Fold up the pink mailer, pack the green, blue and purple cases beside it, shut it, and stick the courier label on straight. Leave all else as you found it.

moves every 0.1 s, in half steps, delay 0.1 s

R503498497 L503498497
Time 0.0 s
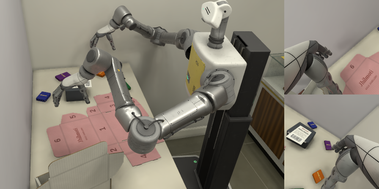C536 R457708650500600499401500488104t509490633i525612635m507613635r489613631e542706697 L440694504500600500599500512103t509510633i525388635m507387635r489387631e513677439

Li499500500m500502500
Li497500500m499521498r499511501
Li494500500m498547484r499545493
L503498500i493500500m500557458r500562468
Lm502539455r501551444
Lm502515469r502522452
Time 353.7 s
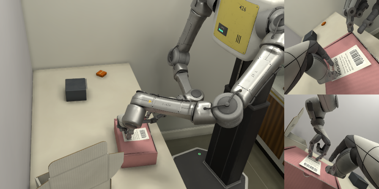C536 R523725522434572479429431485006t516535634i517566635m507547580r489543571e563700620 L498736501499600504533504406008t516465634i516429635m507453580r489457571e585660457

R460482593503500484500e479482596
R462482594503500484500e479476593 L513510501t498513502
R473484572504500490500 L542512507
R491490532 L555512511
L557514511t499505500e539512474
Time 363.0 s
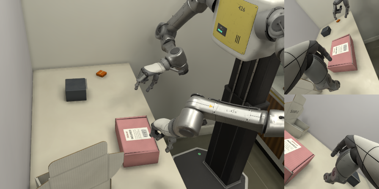C536 R514711557461591482418458462035t513515634i516586635m507548580r489543571e547682664 L532708464495600507561509421042t512490634i516409635m507453580r489457571e632642425

hold
hold
hold
hold
hold
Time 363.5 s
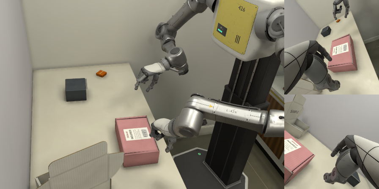C536 R514711557461591482418458462035t513515634i516586635m507548580r489543571e547682664 L532708464495600507561509421042t512490634i516409635m507453580r489457571e632642425

done
